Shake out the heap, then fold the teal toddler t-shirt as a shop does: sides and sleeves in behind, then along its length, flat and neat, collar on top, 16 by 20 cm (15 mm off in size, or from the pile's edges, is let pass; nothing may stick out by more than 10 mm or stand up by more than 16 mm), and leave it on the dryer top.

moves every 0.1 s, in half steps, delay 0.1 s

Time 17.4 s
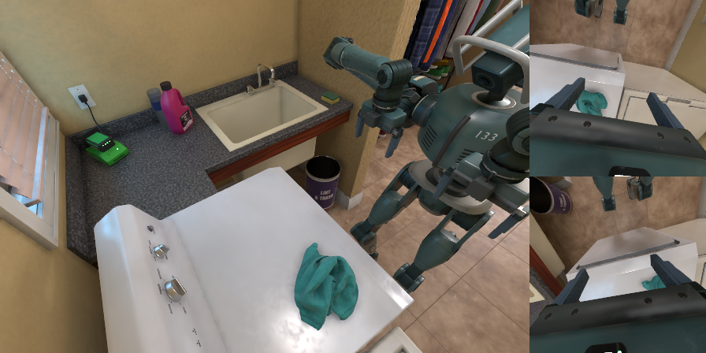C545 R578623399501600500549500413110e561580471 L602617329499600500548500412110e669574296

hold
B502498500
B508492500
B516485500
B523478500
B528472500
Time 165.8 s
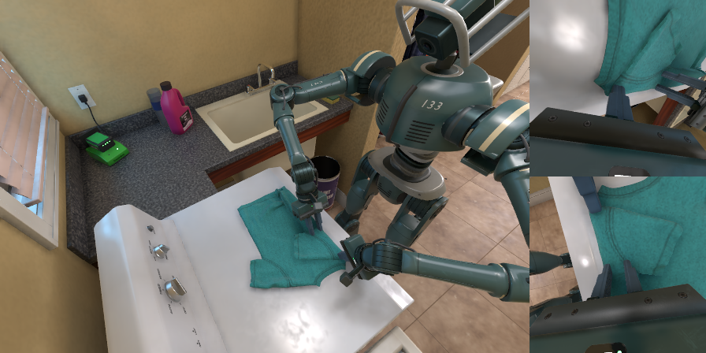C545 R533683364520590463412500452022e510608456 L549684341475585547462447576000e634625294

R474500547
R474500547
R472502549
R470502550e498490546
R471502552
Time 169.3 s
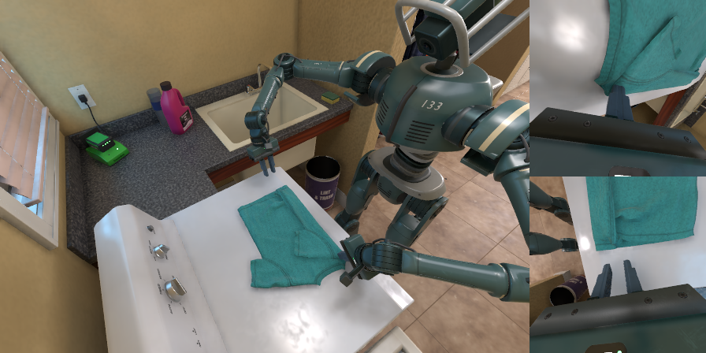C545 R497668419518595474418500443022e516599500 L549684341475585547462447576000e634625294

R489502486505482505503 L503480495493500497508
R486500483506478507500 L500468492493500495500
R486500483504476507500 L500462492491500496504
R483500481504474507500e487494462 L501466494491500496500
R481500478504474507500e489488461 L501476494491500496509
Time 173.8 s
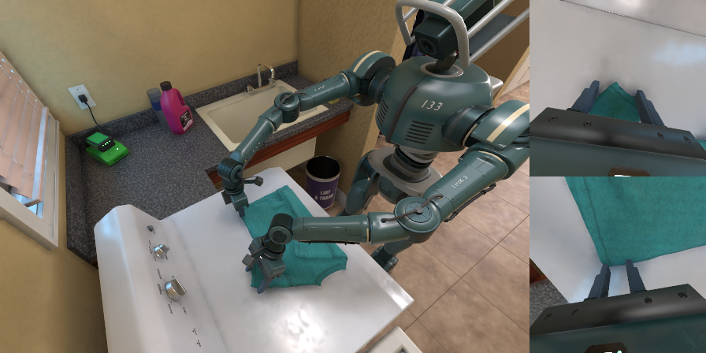C545 R467683385500600500543500410028e515611440 L481683323459588477451500587064e577621330

R498510500500500500497 L496508499
R500504500500500500509
R500500500500500500490
hold
R500500500500500500506
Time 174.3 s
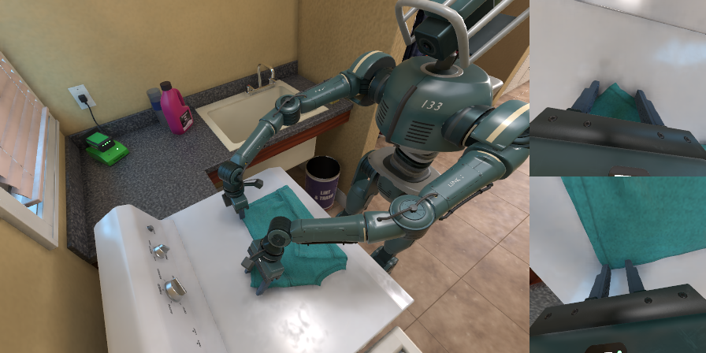C545 R467685385500600500543500410018e515612440 L480684323459588477451500587064e577621331

hold
hold
hold
L500502500
R500502500
R500504500 L498504498
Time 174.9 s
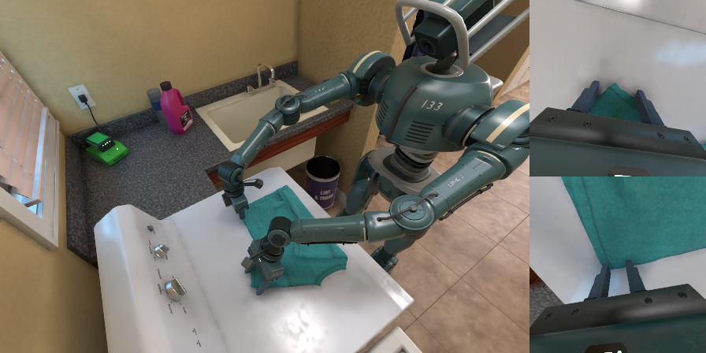C545 R467685385500600500543500410028e515612440 L480684323459588477451500587064e577621331

R500506500 L498506498
R500506500
R500506498
R500508498500500500494 L500506498500500500492
hold
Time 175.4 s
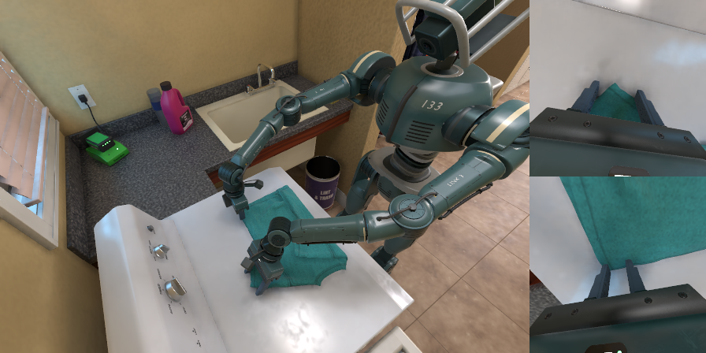C545 R467686385500600500543500410027e516613439 L480685323458588477451499587060e576621332

R502506498500500500490 L500506498500500498486
hold
R502506498502500500497 L502506498500500498490
R501506496
R501508496500500500496 L499508496500500498490
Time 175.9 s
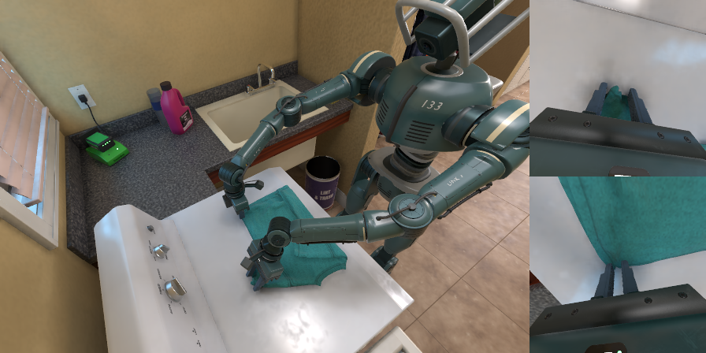C545 R468686384500600501543501410014e516613438 L480685323458588478452499587037e576621332

hold
R502506498500500500497 L502506498498500500490
R501506496 L502508498498500500490
R501506496500500500497 L501508496500500498490
L499508496500498498491
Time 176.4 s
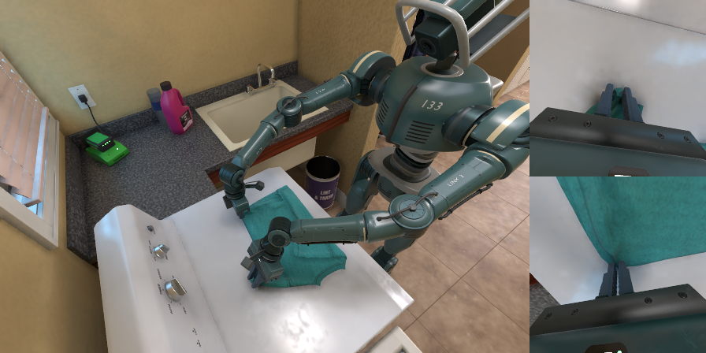C545 R468686383499600500543501410001e516613438 L480685323458588477452500588009e576621332

R502508498 L499508496500498498495
R501506496 L502508498
R503506495
hold
R500508498
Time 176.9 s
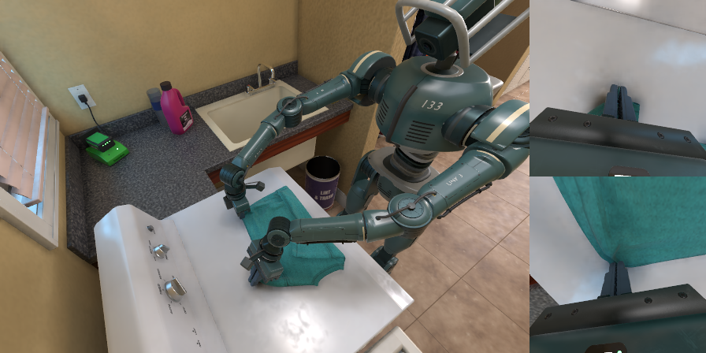C545 R468686382499600500543501410001e516613437 L480685323458588477451500587004e576621333

L502508498500500500490
R500506500
hold
hold
hold
R500502500498500502500 L504502499
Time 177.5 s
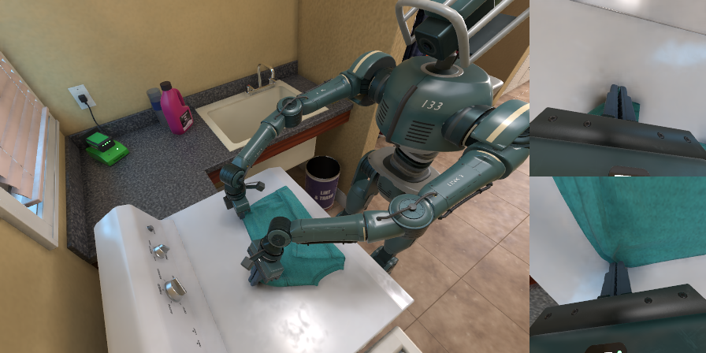C545 R468686382499600500543501410001e516613437 L480685323458588477451500587003e576621332

R502498500497500505500 L507496503498500500500
R502492502497500507500 L510488506497500503500
R505488503495500507500 L512480508
R505484503495500507500 L512478508499500504500
R505482503495500507500 L512478509497500505500
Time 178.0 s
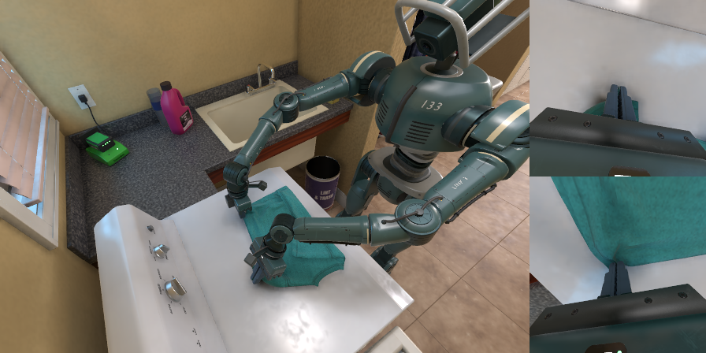C545 R469684383494600498543500410001e513609445 L482681324457587476451500587003e580620326

R507484503495500507500 L515478511497500503500
R507486505494500510500 L515480511497502503500
R507488505494500510500 L515484511497502505500
R507490505495500507500 L517486512497500505500
R509492504496500509500 L519488512497500505500
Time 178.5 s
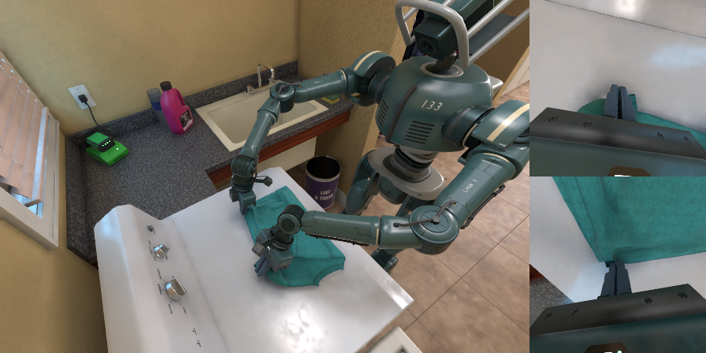C545 R471680384486599493543500410001e511605453 L486676327453584473452501588003e584618320

R510494506494500510500 L519492512497500507500
R510494506494500510500 L522494515495500507500
R512494508494500512500 L524494517495500507500
R514494507494500512500 L524492517496500509500
R514494507494500512500 L526494517494500510500
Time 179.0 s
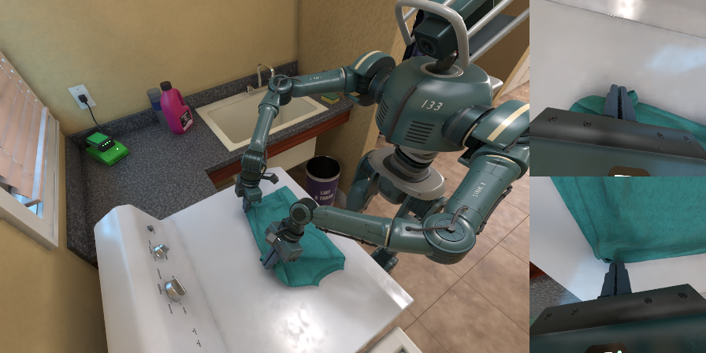C545 R474678386476596488543500410001e509602460 L492674331447579470452500588003e589618314

R514494507494498512500 L527494518494500510500
R514496509494500512500 L527494520494500510500
R516496509492500512500 L529494518494500510500
R516496509493500514500 L529496520494500510500
R516496509495500513500 L529496518494500510500
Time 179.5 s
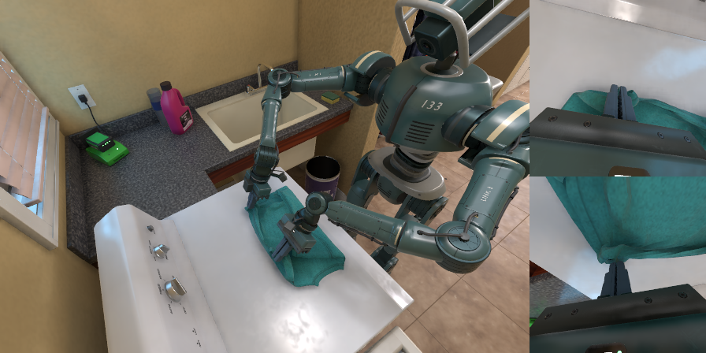C545 R478677388466592483544500410001e509599467 L500672336440572466452500587003e593620310

R516496509494500512500e500492518 L527496518494500510500
R516498509494500512500e501490512 L526496517494500510500
R514498509494500512500e501494514 L526498515496500509500e509502494
R514498509494500512500 L526500515495500507500
R516498509494500510500 L526500515495500507500
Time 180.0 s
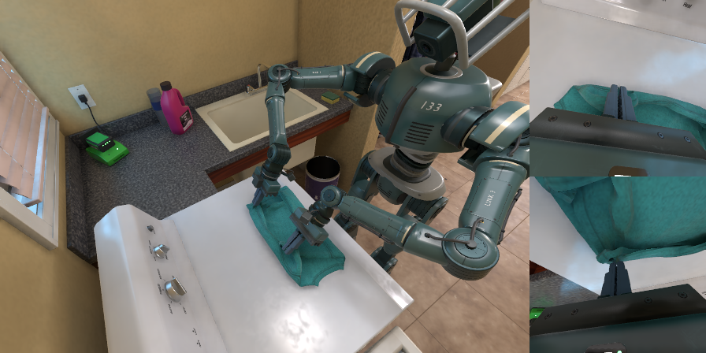C545 R482676390455587478544500410001e509598471 L507671340433565463451500587003e596621308

R519504510494500510500 L528506514495500507500
R516504509494500512500 L525506513495500507500e501492496
R518508508494500512500 L526506515494500508500e484460500
R519508510494500512500 L526506517494500510500e470434505
R519508510494500512500 L526510515495500507500e462428515
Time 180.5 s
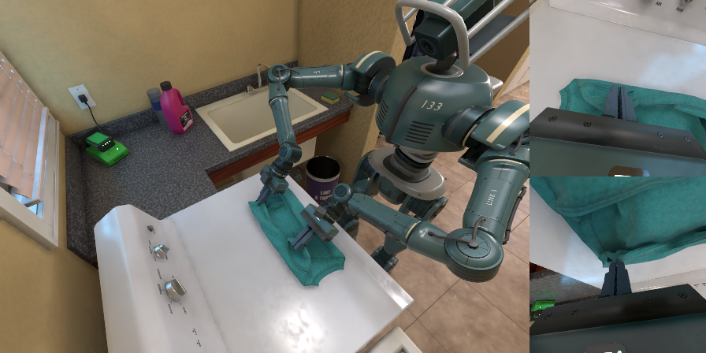C545 R487677393446580474544500410001e509601474 L514672344429557460452501587003e594615308

R517508511494500512500 L525512513495500507500e458430524
R517510511496500509500 L527512510495500507500e456432533
R516510509496500509500 L525510511495500507500e458446538
R518510508494500510500 L525510511495500507500e460454542
R516508509494500512500 L523512509497500507500e463468545
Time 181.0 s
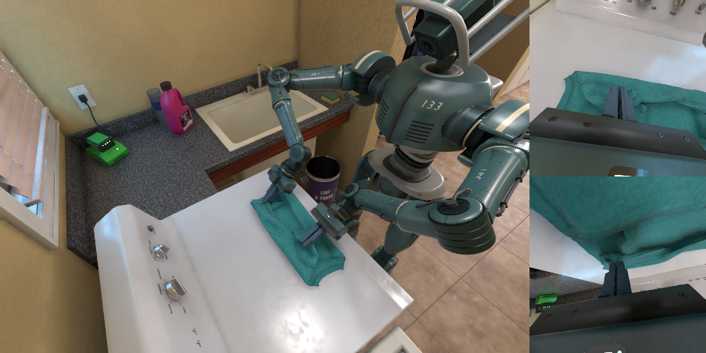C545 R492679395439573470544500410001e510605476 L521675348424550458452500588003e583599317

R514508509496500511500 L521510510497498505500e467478544
R514508507496500509500e500510498 L519508510495498505500e470484540
R513506503494500508500e498492484 L516506509495500505500e476490536
R511504504495500507500e496472472 L514506507497500505500e480496531
Re497476478 L509504504499500504500e488498519
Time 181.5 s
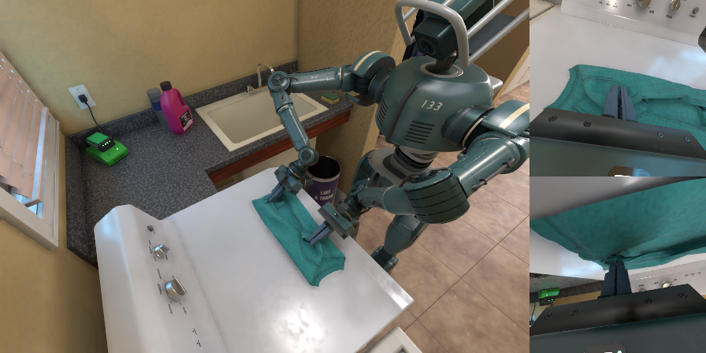C545 R496681397432566467543500410001e509604473 L527677350422544457452501588003e576595327

R500500502500500502500
hold
hold
hold
L498500498500500498500
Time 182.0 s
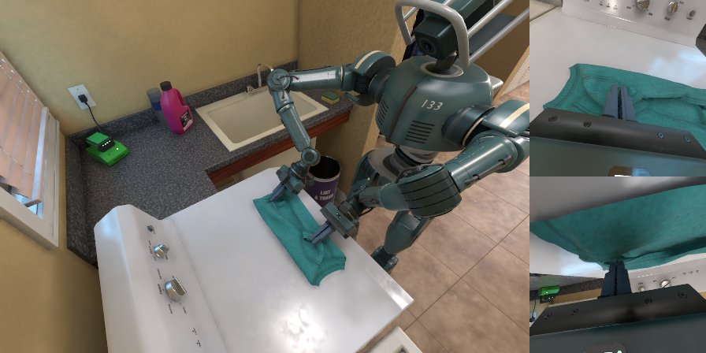C545 R496681397431565467544500410001e509603472 L527678351421543456452500588003e575595328

R495498497502500498500 L491496496501500496500
R493494495503500493500 L481490490503500493500e514490480
R490492494503500493500 L475486487504500491500e523490466
R488490494503500493500 L470482484506500490500
R486490493504500491500 L465480483506500490500
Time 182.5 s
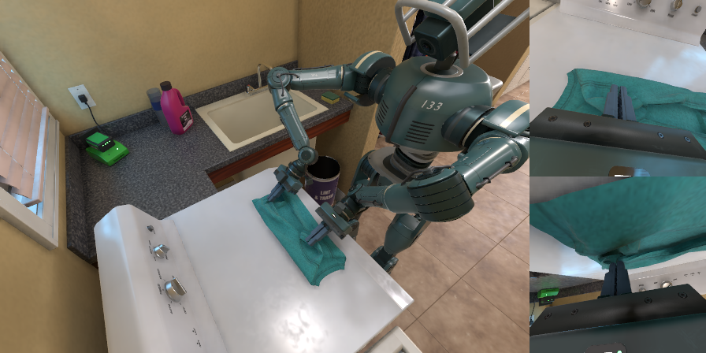C545 R494680396434569468544500410001e509601473 L522675348424549458452501587003e579592323

R484488493504500491500 L461480484506500490500
R484488491505500493500 L461480482506500490500e515484484
R484488491505500493500 L461482480506500490500e519492477
R484490491504500491500 L460482478506502490500e515494484
R484492493504500491500 L461486480506502490500e511498487
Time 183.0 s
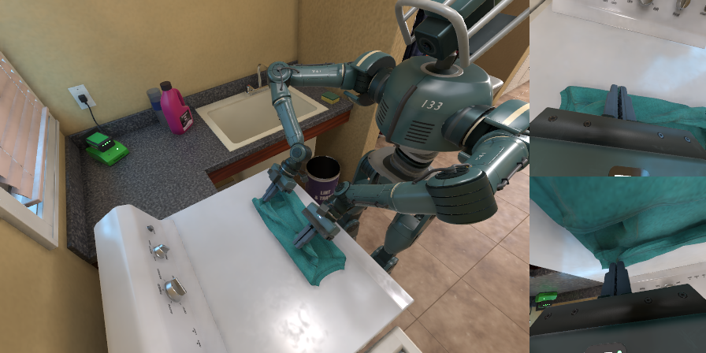C545 R490677394440575471543500410001e509596472 L512670343429559461452501588003e583588319

R482492492504500491500 L461490482506500490500e509506488
R484496491504498491500 L464496479506500490500e505510493
R484498491504500491500 L464500479506500490500
R484498491504500491500 L464502479506500490500
R481500490504500491500 L463506480506500490500e495512503
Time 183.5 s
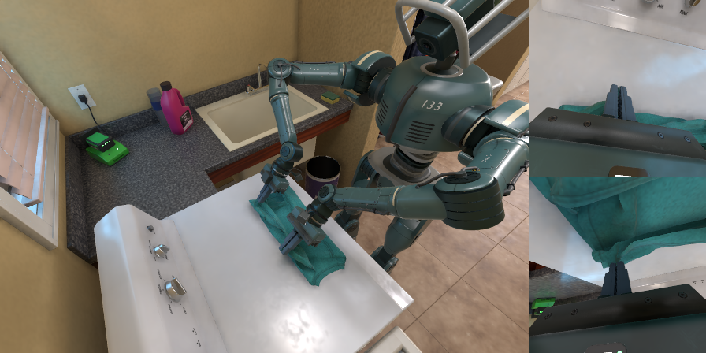C545 R485676392447581474544499410001e510593471 L501669338435567464452500588003e584589318

R481500490504500491500e502486481 L458508479504500491500e494524501
R481500490506500490500e501488479 L458512477504500491500
R479500490506500490500 L460512476506500488500
R481502490504500491500 L462510478506500490500
R481500490504500491500 L464510479506500490500
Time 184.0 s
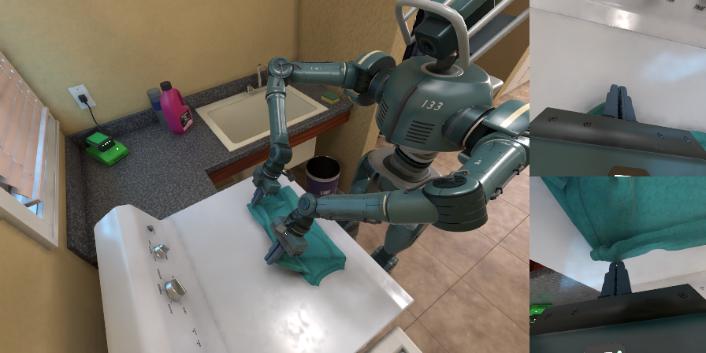C545 R480676389454586478544500410001e510591466 L490672332442575468452500588003e581594320

R486500491504500491500 L469510482504500491500
R488500492504500491500 L474508485504502491500
R491500498505500493500 L483508489504500491500
R496500499503500493500 L490506494505500493500
R500500500502500498500 L498500500500500500500
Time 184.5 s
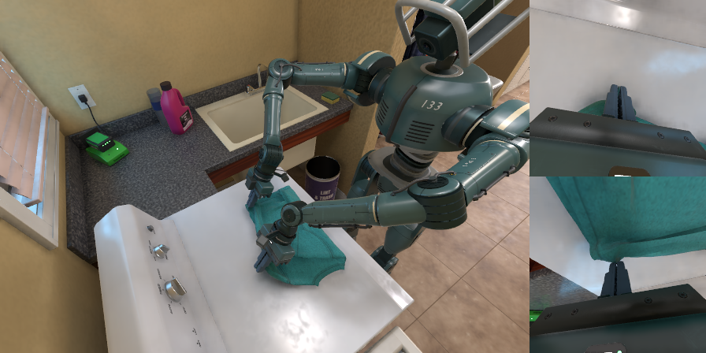C545 R477676388461590481544499410001e510591464 L484674328448581471452501588003e578598324

R502500500499500504500 L505498503497500505500
R505498503497500507500 L513498505495500507500
R505498505495500507500 L518496508495500507500
R508500506 L524494513495500507500e517500478
R510500508497500505500 L528494516495500507500
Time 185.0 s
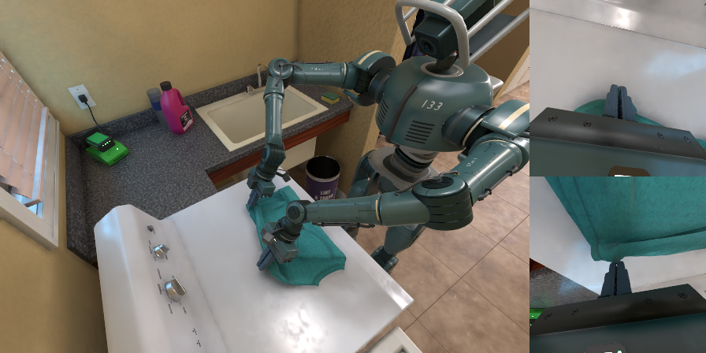C545 R478676388458588479544499410001e510591465 L488673330444576468452501588003e580597321

R512500508497500507500 L531496518497500507500
R514500509497500507500 L533494519497500507500
R514500509497500505500e499512521 L536496521495500505500
R514500509497500505500e498518519 L537496520495500505500
R514502509497500505500e499510515 L536496521495500507500
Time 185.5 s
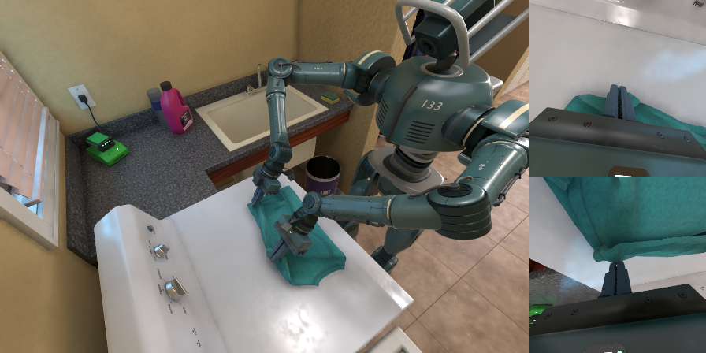C545 R482676391453585477544500410001e510593469 L497672336439572466452501588003e584595316

R514500509497500507500e499508515 L533496519497500507500
R514500509497500507500e499506515 L531498518497500505500
R514500507497500507500e500502508 L528498516495500505500
R514502509497500507500 L528500514495500507500
R514504509495500507500 L525502513495500507500
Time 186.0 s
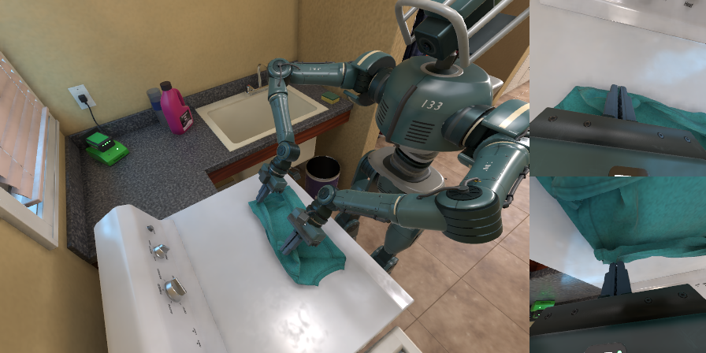C545 R486676393448581475544500410001e510594472 L506671340434566464452501588003e586595314

R514506509495500507500 L525504513495500507500
R514506509495500507500 L526508515495500507500e502506498
R516506509495500507500 L525510513495500507500e497506503
R519508510495500507500 L525510513495500507500
R517510511496500509500 L526512515495500507500
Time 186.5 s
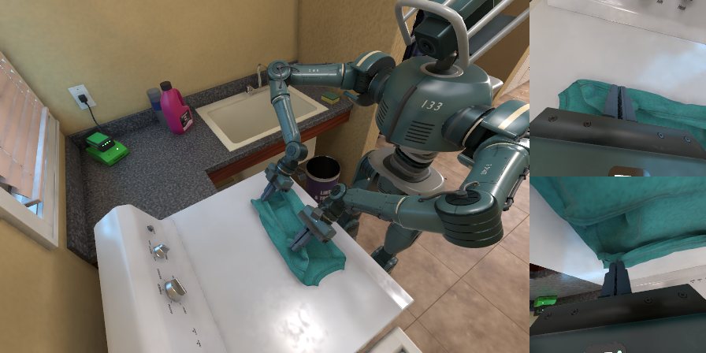C545 R490677396442576471544499410001e510597475 L513673344430560461452500588003e586597314

R516510509496500509500 L525514513495500507500
R516510509495500507500 L523512511495500505500
R516508509495500507500 L521512512497500505500
R516508507497500507500 L519510510497502507500e493508506
R514508507498500509500 L520510508495502507500e490500509
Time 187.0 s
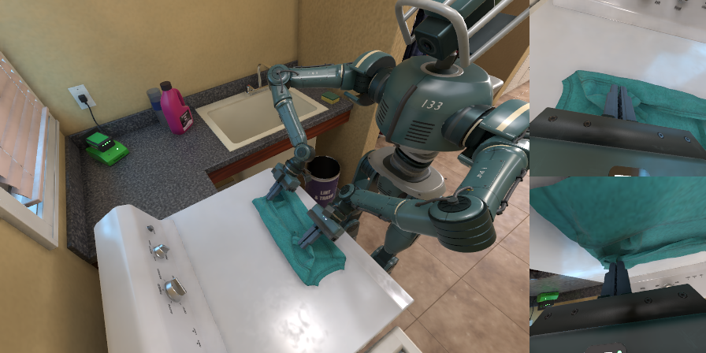C545 R495680398437571469544500410001e510601476 L519676347426554460452500588003e586601314

R512508506495500507500 L516508509495500507500e482488519
R509506504495500505500 L514506507497498505500e476480528
R505502503 Le484486520
R502500502500500502500 L502502500
L500502500500500500500
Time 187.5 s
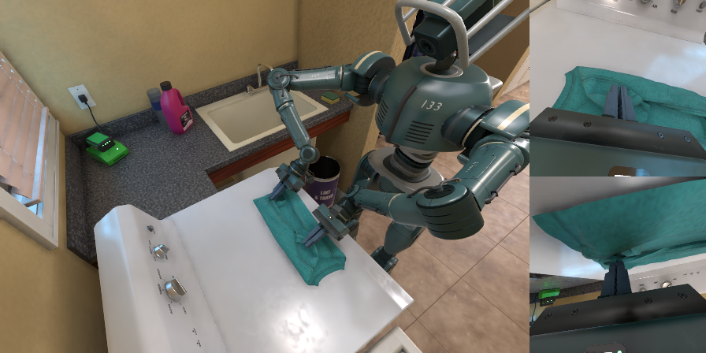C545 R497681399433567467544500410001e510604476 L522678348425550458452501587003e582599319

hold
L500500500
R502502502
R505502505
R508502508
R510502510 Le495496507
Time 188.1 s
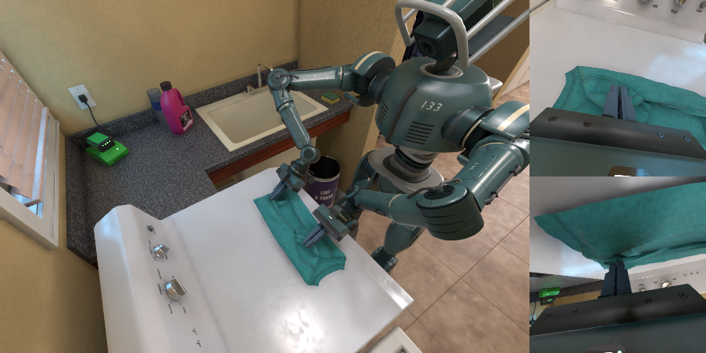C545 R497681400433567467544500410001e510604476 L522677348424550458452500588003e582599319

R510502508e500496500 L500502500500502502500
R508500506500500500507 L500500500500502502510
L500500500500500500506
R502502502500500500508 L500502500500500500512
L498500500500500500500
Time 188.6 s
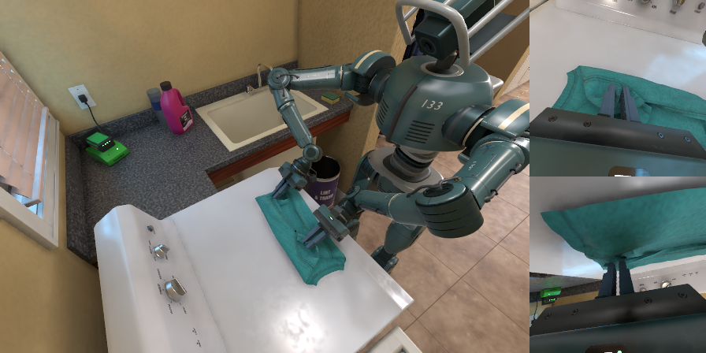C545 R499681401433567467544500410011e510604476 L522678348424550459452500588009e581598319

hold
hold
R500500500500500500506 L500500500500500500510
hold
R500500500500500500507 L500500500500500500511
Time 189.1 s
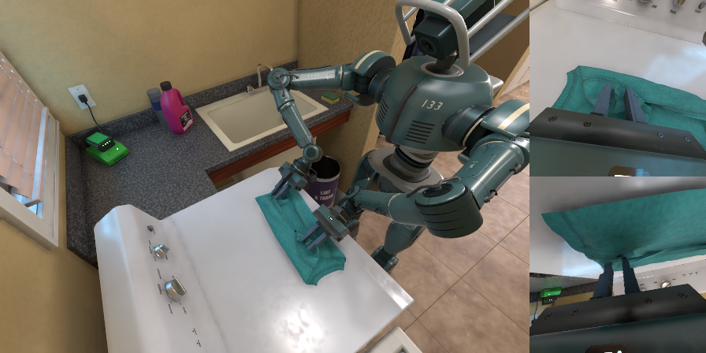C545 R499681401433567467544500410019e510604477 L522678348424550458452500588029e581598319

hold
hold
R500496500502500498500 L500496500
R500492500 L500492500502500498500
R498484498503500495500 L498482498503500495500
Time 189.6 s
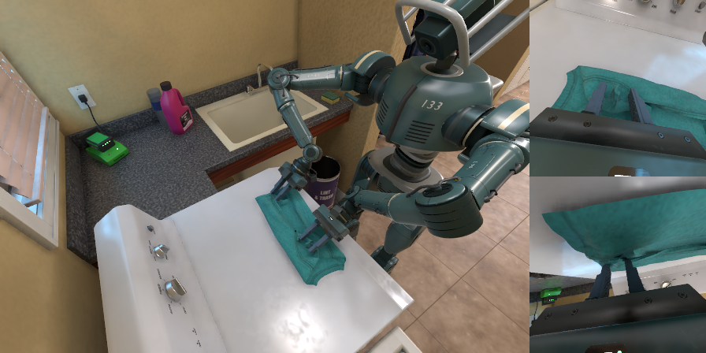C545 R499681401434567468544500410026e510603477 L522677348424550459452500588039e582597319

R498474498505500493500 L497474497505500493500
R497466497506500488500 L497468497506500490500e512456491
R497464497505500487500 L495464495508500488500
R496462499505500487500 L493460497507500486500
R498464498508500488500 L495462497507500486500
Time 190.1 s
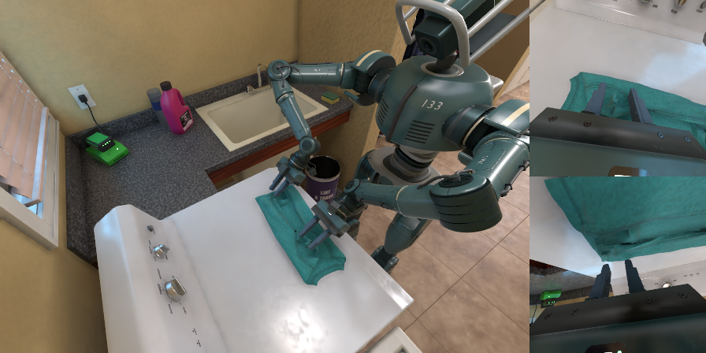C545 R499673401440574470544500410026e510594479 L521669347429558461452500588039e585587317

R498468498508500488500 L497466497506500488500
R498472498506500488500 L497472497506500490500
R498482500 L498482498505500493500
R498492500502500498500
hold
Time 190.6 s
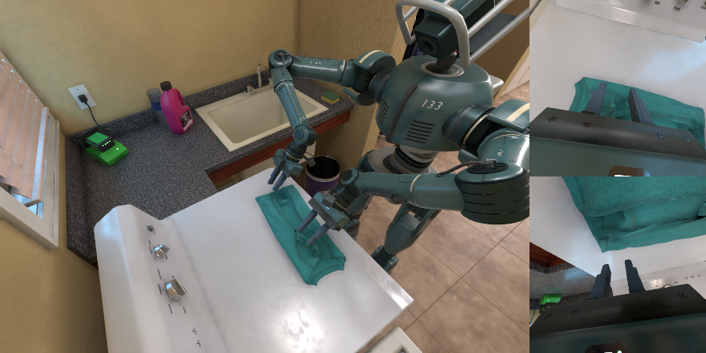C545 R498666401447581474544500410026e511589481 L520662346434567464452500588039e589581315

hold
R500502500500502500506 L500500500502500500497
R500502502499512496500 L499502496507502494500
R501502504498522490511 L500506490514504491496
R501504504497526488500 L501508485520506487500
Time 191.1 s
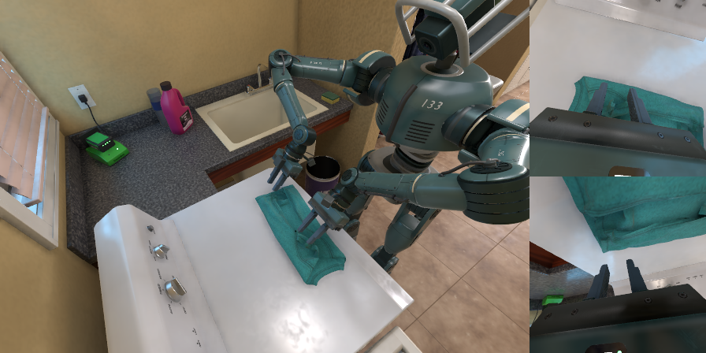C545 R498666401448582477539499408037e511589479 L520662346436570467453498588033e591580313

R501504504499528488506 L500508484522508487497e539514464
R501504506499528486500 L500508482524508486500e539514466
R501504504497530486505 L503510479525508484496e540512468
R501506506497530486500 L501508477525508484500e537506473
R501504506497530486506 L501510477525508484496e532514476
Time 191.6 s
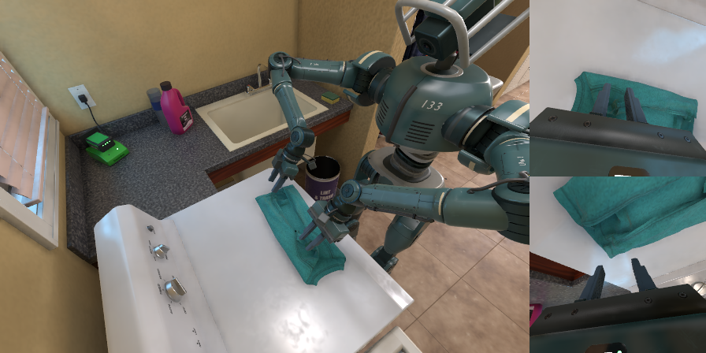C545 R498667402453588489512493401049e510591476 L520664341445583488458485590025e601583304

R501504506497532486500 L500508475525508484500e528516479
R503506505497532486506 L500508475525508484497e521514485
R503506505499532486500 L502508475525508484500e516514488
R501506506498532484506 L503508477523510484496e515526486
R501504504496534484500 L501508479524510486500e511536487
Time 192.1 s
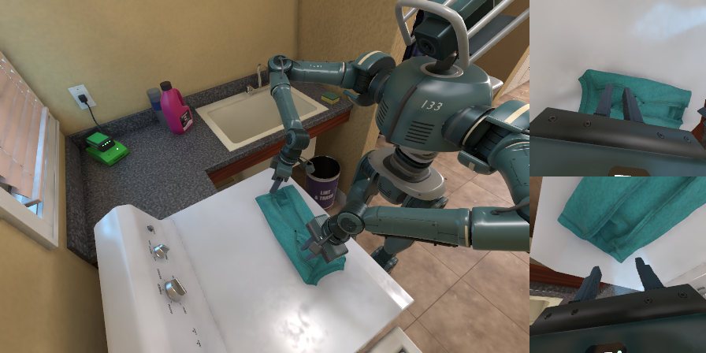C545 R499668404463593499481492402065e510592474 L520667334458590511461471588015e607588300

R501506506497534486506 L502510481524508486497
R503506505497532486500 L502508481522508487500
R503506505497530486506 L502508483520508487497
R503506505499530486500 L501508487516506488500
R503506503499530486505e500502498 L502508489514506491500
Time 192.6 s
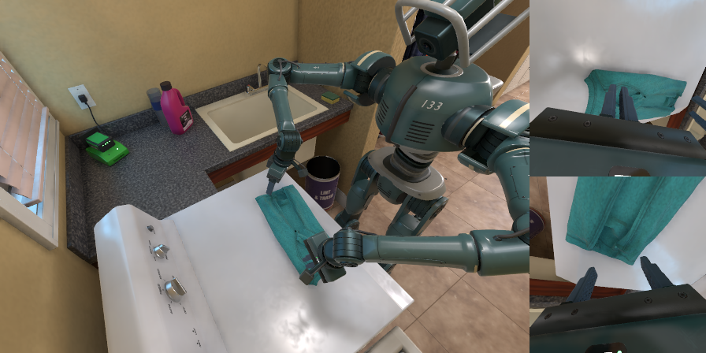C545 R500670405477597506452494413079e510594473 L520669329471590532463458583007e607597299

R503508503497530486500 L503510493512504491500
R503508503497528488506 L501510496511502493500
R503508503497528488500 L500512500510502498500
R503508503497526488500 L498514500507502503503
R502512502496526493500 L500520500505500503503
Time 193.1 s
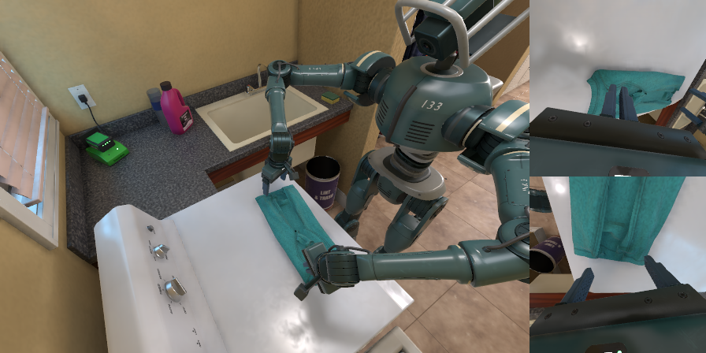C545 R501672406491599508429499429090e509596474 L521672327477587543464452580008e605602299

R502518502495526495500 L500522500505500503490
R500524502493524495500 L500524500505500503500
R500528502493524495500 L498524500505500503500
R502532502493524497500 L498524500505500503500
R502532502495522497500 L498522500
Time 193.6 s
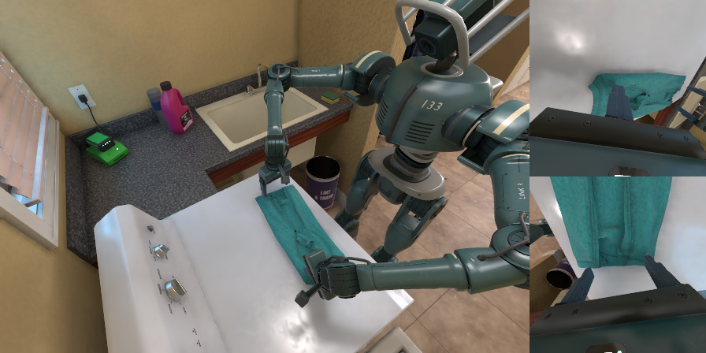C545 R501678406497600504415500448090e510601476 L520678327475585547465447577000e606607299

R500530502495520497500 L500520500502500502500
R500522502495518497500 L500516502505500503500
R500512500495512497500
R500504500 L500502500
R500500500500500500500
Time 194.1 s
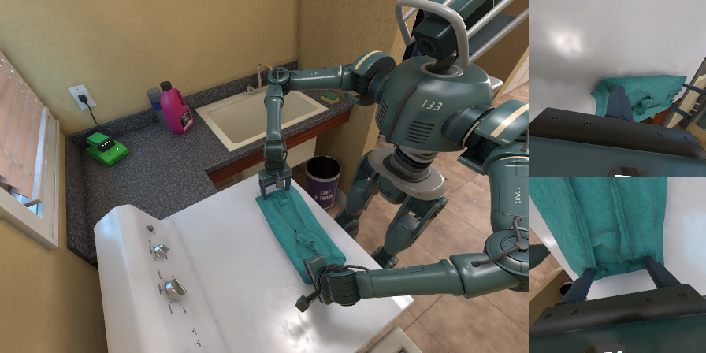C545 R501684406500600500408500462090e510604477 L520682328473583549466444576000e606610300

hold
hold
R500502500 L500502500
R500504500 L498502502
R500504500 L498504502
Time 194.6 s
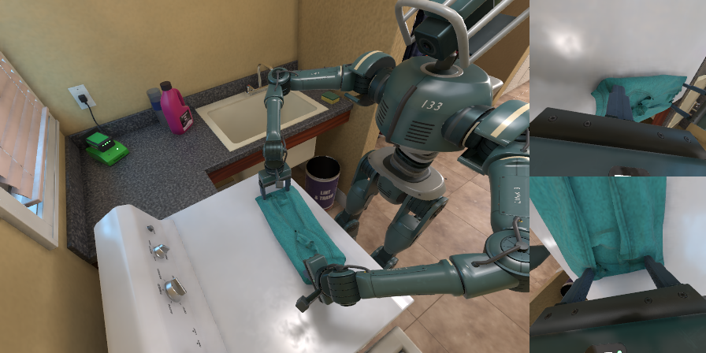C545 R501684406500600500408500461090e510604477 L520682328473583549466444576000e606610300

R500504500
R500504500 L498504500
R500504500 L498504502
R500504500
R500504500 L500502502
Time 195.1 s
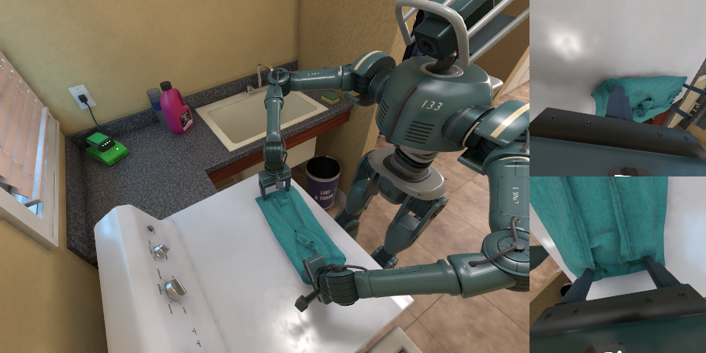C545 R501685406500600500408500461090e510604477 L520683328473583549466444576000e605611300

R500504500 L498502502
L498504502
hold
R498502498500498500500 L500504498500498500500
R493504495 L502504498500498498500
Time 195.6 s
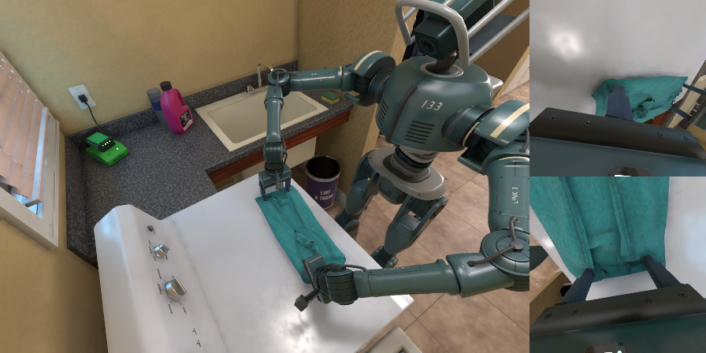C545 R501685406500600500408500461090e510605476 L520684329473583549466444576000e605611300

R490504492500496500500 L503504495500498498500
R488502491500494500500 L503504493502498498500
R486502491500494500500 L503506493502496498500
R485504489500494502500 L502506491
R485504489500494502500 L504508491500498498500
